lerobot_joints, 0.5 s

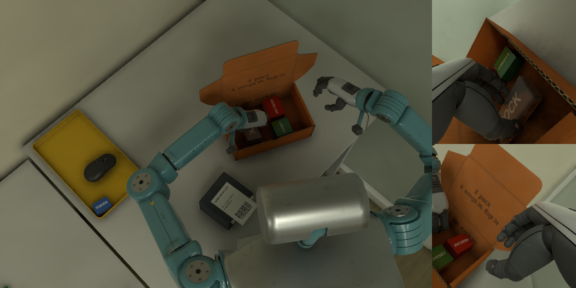R joints 55 54 -16 129 64 -75 27, 539 -220 954, 25 24 -94, 87 38 32, 34, tips 16 23 124, 21 71 126, 4 72 125. L joints 86 20 -74 90 72 -59 -25, 579 -24 802, 26 2 -97, -8 100 0, 39, tips 15 -17 124, 21 -72 126, 4 -69 125. Torso joints 158. Base. Camera -43 236 2180, 39 -9 -92, -25 -97 -1
{"right_j1.pos": 55.1, "right_j2.pos": 54.4, "right_j3.pos": -15.9, "right_j4.pos": 128.6, "right_j5.pos": 64.0, "right_j6.pos": -75.3, "right_j7.pos": 26.9, "right_grip.pos": 35, "right_thumb_x.pos": 15.5, "right_thumb_y.pos": 22.8, "right_thumb_z.pos": 124.2, "right_index_x.pos": 20.6, "right_index_y.pos": 71.2, "right_index_z.pos": 125.7, "right_middle_x.pos": 4.1, "right_middle_y.pos": 71.5, "right_middle_z.pos": 125.1, "left_j1.pos": 85.9, "left_j2.pos": 20.1, "left_j3.pos": -73.8, "left_j4.pos": 89.8, "left_j5.pos": 71.9, "left_j6.pos": -58.9, "left_j7.pos": -25.1, "left_grip.pos": 40, "left_thumb_x.pos": 15.2, "left_thumb_y.pos": -16.9, "left_thumb_z.pos": 124.2, "left_index_x.pos": 21.3, "left_index_y.pos": -72.1, "left_index_z.pos": 125.6, "left_middle_x.pos": 4.4, "left_middle_y.pos": -69.4, "left_middle_z.pos": 125.1, "t1.pos": 158.4, "forward.pos": 0.0, "left.pos": 0.0, "turn_left.pos": 0.0}

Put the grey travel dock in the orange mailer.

{"right_j1.pos": 55.1, "right_j2.pos": 54.3, "right_j3.pos": -16.0, "right_j4.pos": 128.5, "right_j5.pos": 64.1, "right_j6.pos": -75.3, "right_j7.pos": 26.8, "right_grip.pos": 35, "right_thumb_x.pos": 15.7, "right_thumb_y.pos": 22.7, "right_thumb_z.pos": 124.2, "right_index_x.pos": 20.6, "right_index_y.pos": 71.1, "right_index_z.pos": 125.7, "right_middle_x.pos": 4.1, "right_middle_y.pos": 71.2, "right_middle_z.pos": 125.1, "left_j1.pos": 84.2, "left_j2.pos": 20.0, "left_j3.pos": -74.5, "left_j4.pos": 88.6, "left_j5.pos": 70.7, "left_j6.pos": -57.3, "left_j7.pos": -26.3, "left_grip.pos": 25, "left_thumb_x.pos": 17.0, "left_thumb_y.pos": -25.5, "left_thumb_z.pos": 123.3, "left_index_x.pos": 20.8, "left_index_y.pos": -64.8, "left_index_z.pos": 124.2, "left_middle_x.pos": 4.6, "left_middle_y.pos": -66.8, "left_middle_z.pos": 124.3, "t1.pos": 158.2, "forward.pos": 0.0, "left.pos": -0.2, "turn_left.pos": 0.0}
